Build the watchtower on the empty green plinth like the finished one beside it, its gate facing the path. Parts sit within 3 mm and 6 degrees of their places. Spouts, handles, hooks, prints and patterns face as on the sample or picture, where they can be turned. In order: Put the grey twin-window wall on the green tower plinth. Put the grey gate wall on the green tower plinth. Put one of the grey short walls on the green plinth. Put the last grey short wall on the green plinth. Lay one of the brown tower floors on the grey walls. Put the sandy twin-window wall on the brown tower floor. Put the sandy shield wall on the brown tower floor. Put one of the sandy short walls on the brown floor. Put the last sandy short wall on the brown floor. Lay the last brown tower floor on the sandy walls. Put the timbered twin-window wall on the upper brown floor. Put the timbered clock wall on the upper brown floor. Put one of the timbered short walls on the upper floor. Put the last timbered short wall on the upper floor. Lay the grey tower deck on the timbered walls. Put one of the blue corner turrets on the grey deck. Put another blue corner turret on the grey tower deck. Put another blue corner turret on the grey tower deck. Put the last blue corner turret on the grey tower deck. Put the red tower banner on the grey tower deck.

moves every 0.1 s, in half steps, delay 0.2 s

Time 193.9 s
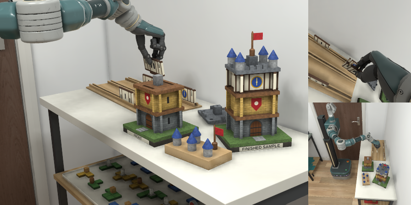C516 R496566594512599508584486553003t515537624i524555625m505554625r490543556l478542551e429524502

R510472394502498495500
R509474392504500495500
R509474392503500496500
R510476394503500496500
R509482406
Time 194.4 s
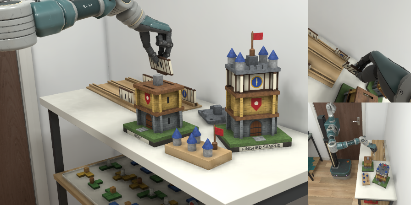C516 R500559566516598511583481553003t515537624i524555625m505554625r490543556l478542551e417524484

R506490421
R503504448
R501514472
R499514489
Re499494498
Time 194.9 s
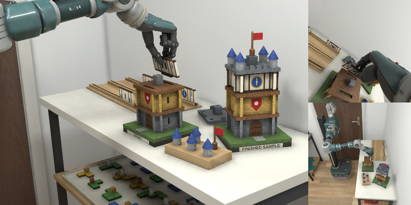C516 R502558546517598512582479553003t515537624i524555625m505554625r490543556l478542551e410524477

hold
R497498502
R497500502499498498500
R497504504496496500500
R497508504491494500500
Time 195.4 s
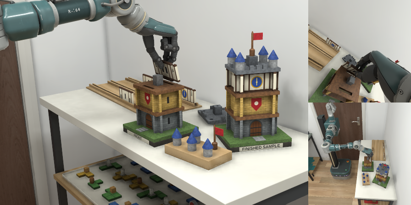C516 R502559545517598511582480553003t515537624i524555625m505554625r490543556l478542551e409523476

R497510504
R497506502
R493502499
R492500498499500503500
R498502501494500510500
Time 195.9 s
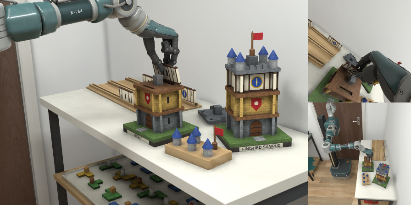C516 R502561546517598508580482557003t515537624i524555625m505554625r490543556l478542551e410523477

R508502507487500518500
R514504513483500523500
R513504511483500523500
R506500506490500515500t501510497m500496498
hold
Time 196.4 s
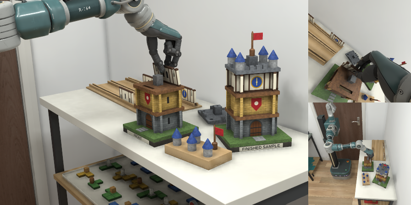C516 R504562546503600499582498557003t515536624i524555625m505554625r490543556l478542551e418523485

hold
hold
Rt500507498i499496499m500497499
Rt500502499i500499499m500499499
R497498502t500499500i500501500m500501500
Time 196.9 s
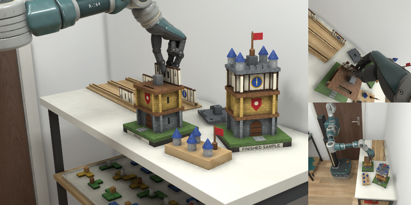C516 R504562547499600496582503557003t515537624i524555625m506554625r490543556l478542551e419523487

Rt500499500i500501500m500501500
Rt500498500i500502500m500502500
R498494501t500498500i500503500m500503500
R498478501t500494500i500506500m500507500r500499501l500499501
R497460502t500491500i500510500m500511500r500499502l500500503
R499452510i500509500r500498506l500499504
